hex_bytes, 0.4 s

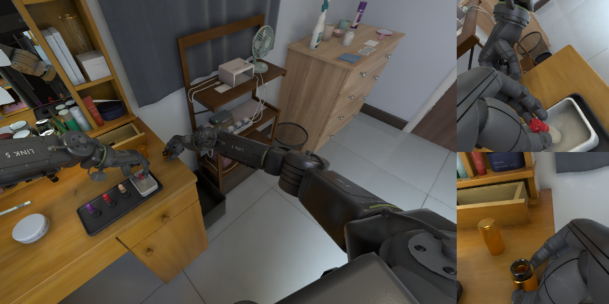R -216 549 487, -68 64 -35, -46 -1 89, 13, tips 13 20 104, 13 56 106, 5 37 62, -8 34 56, -18 33 50. L -268 516 372, 8 99 -7, -67 0 -74, 13, tips 13 -26 104, 21 -50 106, 6 -53 105, -8 -36 47, -18 -35 42. Base. Camera 568, 0 74 67, 100 0 0

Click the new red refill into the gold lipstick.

800800800800800800FFF80184F7F780B7B07EE8008008008018017F38008008007FF88363F8098017ACAC77FF8448037F37A07FB8007BA8038038068467F780E82C800800800
